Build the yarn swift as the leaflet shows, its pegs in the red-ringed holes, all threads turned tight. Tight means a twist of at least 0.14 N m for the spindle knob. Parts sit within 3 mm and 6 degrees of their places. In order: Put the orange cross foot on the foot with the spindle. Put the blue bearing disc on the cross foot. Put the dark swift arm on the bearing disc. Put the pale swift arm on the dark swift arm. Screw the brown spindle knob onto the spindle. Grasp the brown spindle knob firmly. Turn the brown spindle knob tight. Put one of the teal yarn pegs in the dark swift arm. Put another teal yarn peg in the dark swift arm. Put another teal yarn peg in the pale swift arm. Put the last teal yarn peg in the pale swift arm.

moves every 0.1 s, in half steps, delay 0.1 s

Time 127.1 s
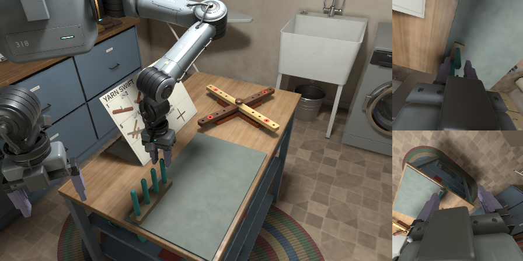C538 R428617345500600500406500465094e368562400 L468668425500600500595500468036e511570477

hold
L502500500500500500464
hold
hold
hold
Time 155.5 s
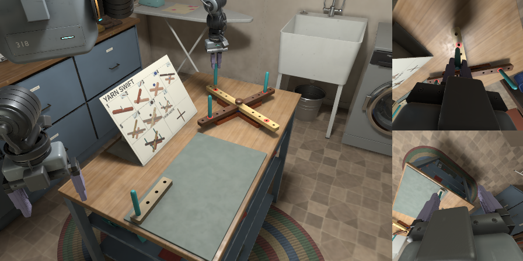C538 R428617345500600500406500465094e368562400 L520654572500600500598500520017e468531585

L502504504
hold
hold
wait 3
L498504500
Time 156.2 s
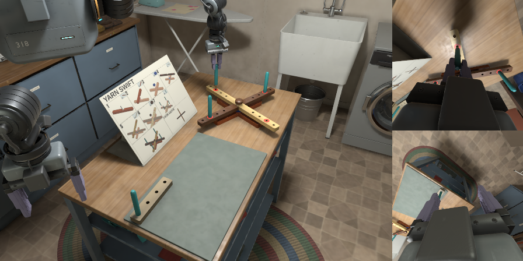C538 R428617345500600500406500465094e368562400 L521655573500600500598500520017e470530584

L498510500e512496493
L500512500e519492487
L500510500e515494489
L500508500
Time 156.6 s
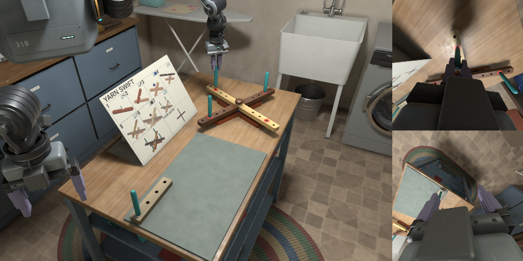C538 R428617345500600500406500465094e368562400 L521657573500600500598500520017e472529582

L500506500
L500504500
L500506500
L500506500
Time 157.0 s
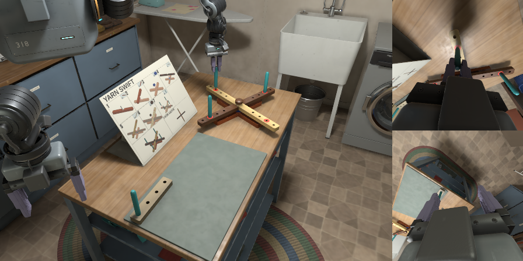C538 R428617345500600500406500465094e368562400 L521658573500600500598500520017e473530582

L500504500500500502500
L500502500
hold
hold
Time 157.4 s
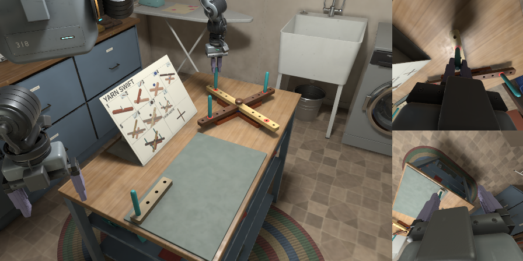C538 R428617345500600500406500465094e368562400 L521659573499600500598501520017e474530581

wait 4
L500502500
L500506500
L500506500
L500506500
L500508502
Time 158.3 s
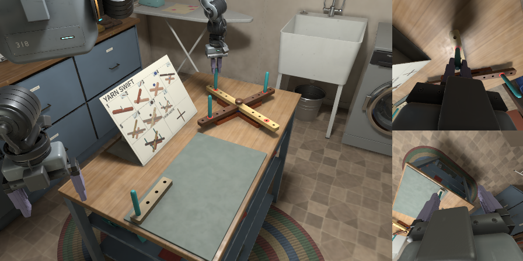C538 R428617345500600500406500465094e368562400 L521660573499600500598501520017e474531581

L502510502500500500519
hold
hold
L500500500
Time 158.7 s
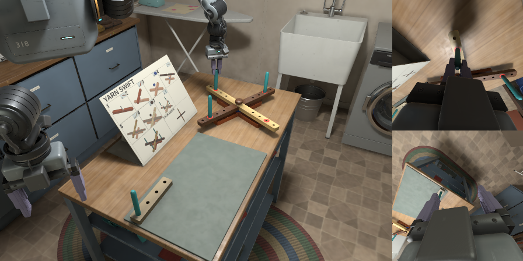C538 R428617345500600500406500465094e368562400 L521661573499600500598501520017e475532581

hold
hold
hold
hold
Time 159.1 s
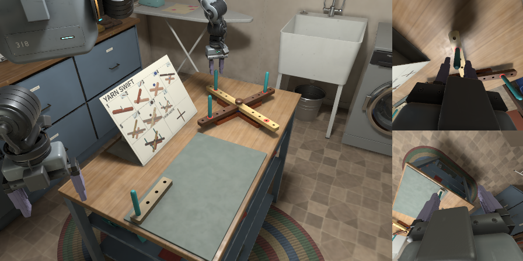C538 R428617345500600500406500465094e368562400 L521661573499600500598501520036e475532581

hold
hold
hold
L505500478
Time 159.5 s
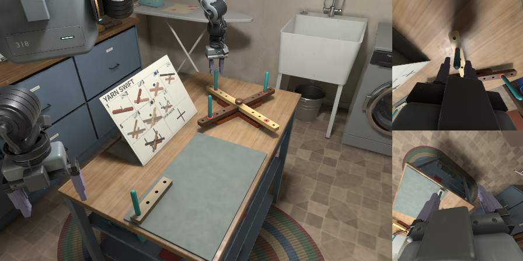C538 R428617345500600500406500465094e368562400 L521661573499600500598501520036e475532581

L507500454
L496500430
L484500413e510506497
L468500404e508508499
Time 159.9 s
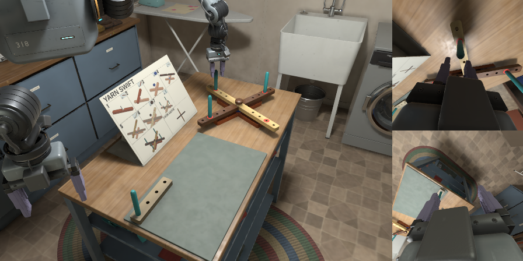C538 R428617345500600500406500465094e368562400 L521661564499600500598501520036e478532580

L454500405e510506497
L448500408e514508495
L446502406
L446504408
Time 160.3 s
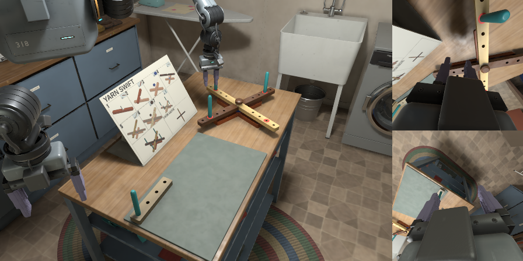C538 R428617345500600500406500465094e368562400 L512661543500600500598500520036e480534579

L446504408
L446504408e546532473
L446506408e552540467
L448506406
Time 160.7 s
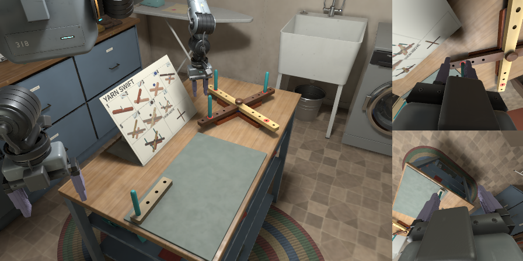C538 R428617345500600500406500465094e368562400 L499662522500600500598500520036e489539574

L450504407
L450502405
L452502405
L454502405
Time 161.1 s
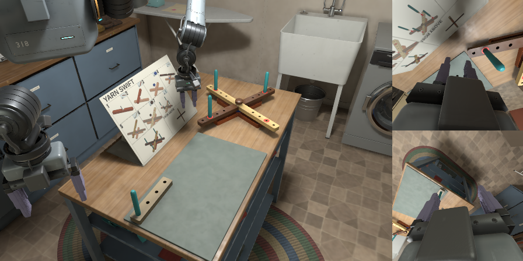C538 R428617345500600500406500465094e368562400 L488663502500600500598500520036e504550560

L454500403
L456498403
L458496401
L460494399
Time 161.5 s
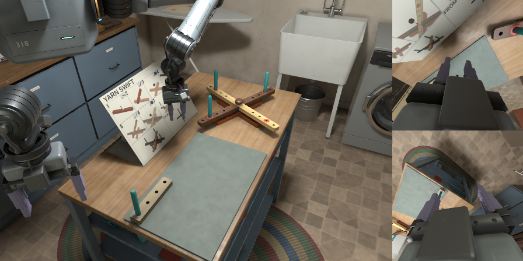C538 R428617345500600500406500465094e368562400 L477663480499600500598501520036e516564536

L462492399e510538374
L464492400e500520374
L464490400e494500375
L466488402e486478377
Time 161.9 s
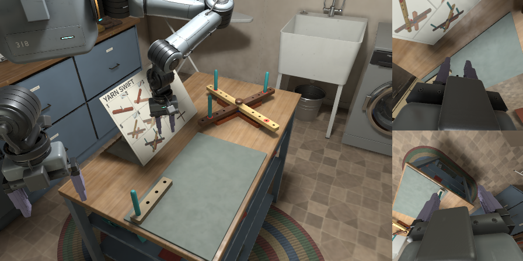C538 R428617345500600500406500465094e368562400 L469661458499600500598501520036e518572508

L468486400e477464382
L470486398e469456388
L470488398e461448391
L472490398e456456403
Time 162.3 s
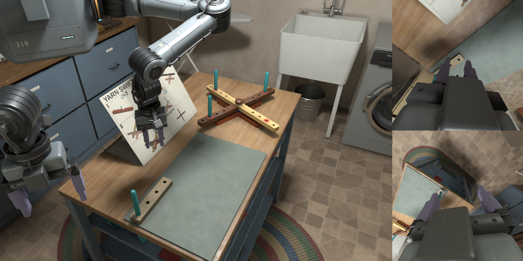C538 R428617345500600500406500465094e368562400 L461658436499600500598500520036e513566481

L474490398e453476417
L473492396
L473496396
L476504402
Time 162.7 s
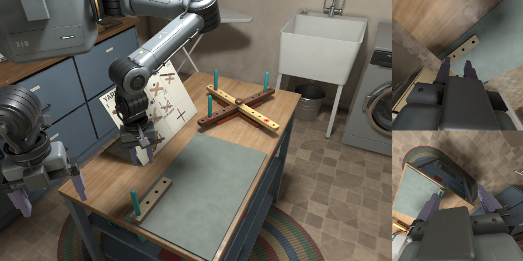C538 R428617345500600500406500465094e368562400 L455656413499600500598500520036e502559462

L480510413
L484516439
L490518463
L497514486
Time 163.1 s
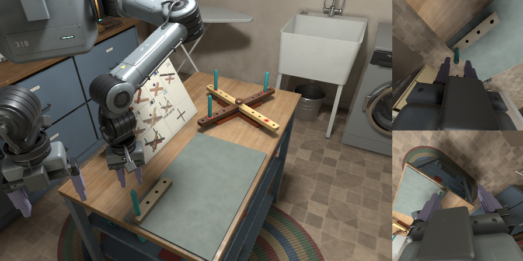C538 R428617345500600500406500465094e368562400 L450658394499600501598501520036e490561449

L500504496
hold
hold
hold
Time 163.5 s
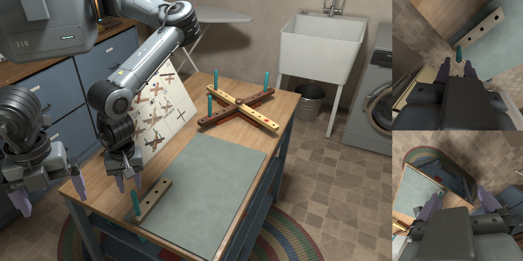C538 R428617345500600500406500465094e368562400 L450660392499600500598501520036e489562448

L504510500
L508520501
L506528500
L502532500
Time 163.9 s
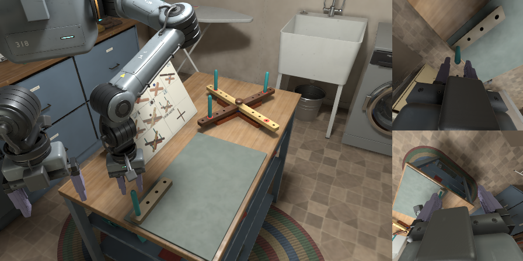C538 R428617345500600500406500465094e368562400 L451663392499600500598501520036e489564448

L500528500
L500518500
L500508500
hold
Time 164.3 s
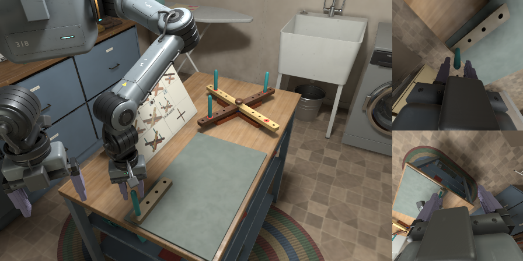C538 R428617345500600500406500465094e368562400 L451668392499600500598501520036e488567447

hold
L500500500498500498464
hold
L500500500500500500500
hold
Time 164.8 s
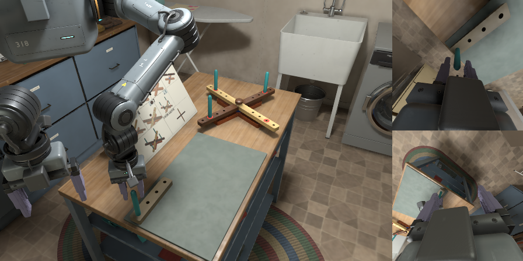C538 R428617345500600500406500465094e368562400 L451668393500600499598500520036e488567447

hold
hold
hold
hold
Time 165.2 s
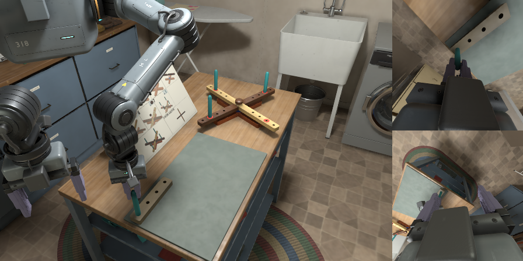C538 R428617345500600500406500465094e368562400 L451668393500600500598500520016e488567447

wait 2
L500478500500500500509
L504454502
L521436517e529458520
L540432539e542442539
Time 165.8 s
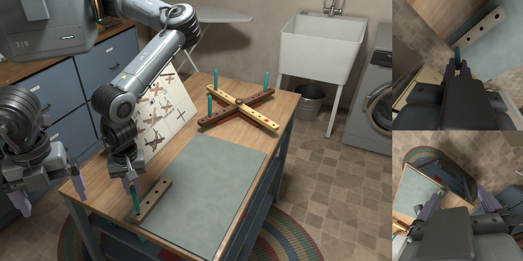C538 R428617345500600500406500465094e368562400 L452661393500600499598500520016e489564448

L559446556e551442555
L570464567502500500509e560458572
L575480575
L579488575500500500509
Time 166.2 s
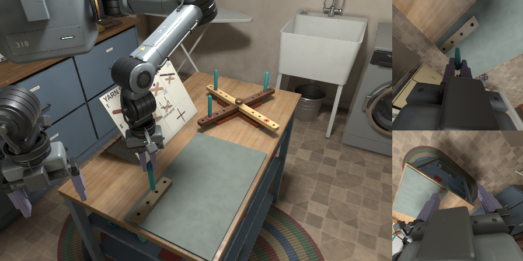C538 R428617345500600500406500465094e368562400 L465651406500600500598500520016e500553460

L580494573
L577496575
L577498575
L578500573
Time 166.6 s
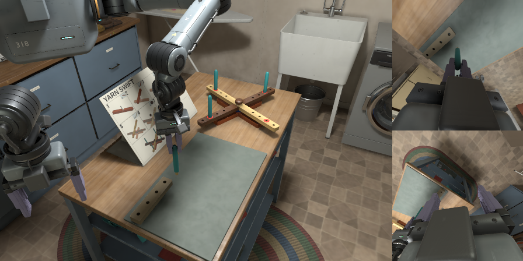C538 R428617345500600500406500465094e368562400 L483649422500600499598500520017e512553481

L578502573e522502592
L579502575
L580500573
L578500573
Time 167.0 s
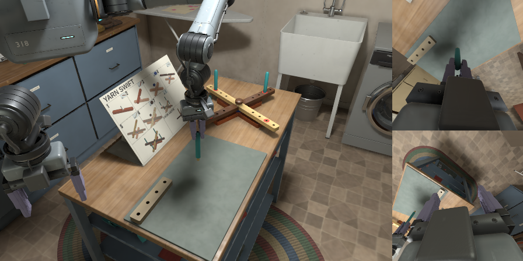C538 R428617345500600500406500465094e368562400 L500650439500600499598500520017e518554502

L578500573
L577500575
L577500575
L578500573
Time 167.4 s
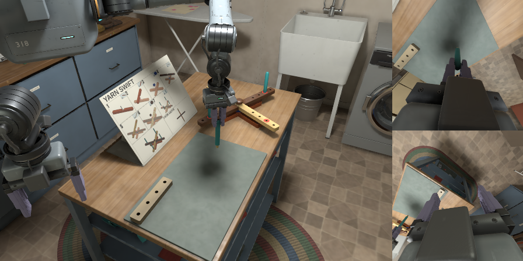C538 R428617345500600500406500465094e368562400 L518649455500600499598500520017e518558523

L580500573
L579500575
L577500575
L578500573
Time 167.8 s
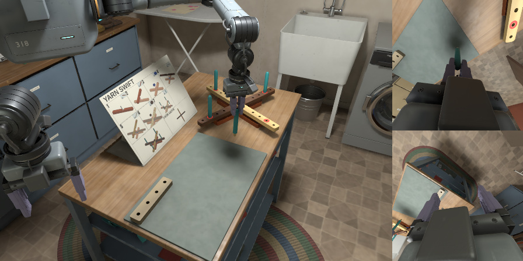C538 R428617345500600500406500465094e368562400 L535650471500600499598500520017e515562537

L578500573
L577502575
L578504573
L578506573
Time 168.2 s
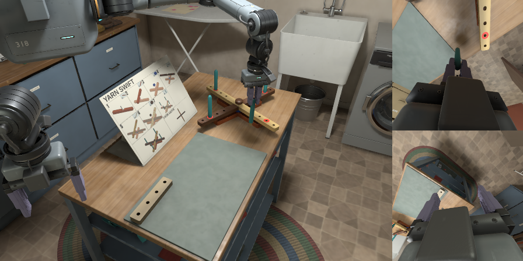C538 R428617345500600500406500465094e368562400 L553650488500600499598500520017e512563545

L574510571
L568516562
L549520543
L528520526
